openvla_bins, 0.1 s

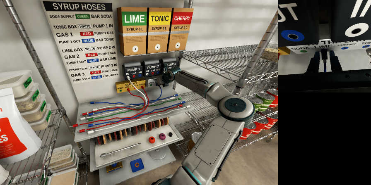R 153 -66 896, -24 21 95, 94 -19 27, 24. Base. Head -23 34. Camera 532, 0 -83 -56

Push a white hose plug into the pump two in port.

131 126 117 128 129 128 55 128 128 128 128 128
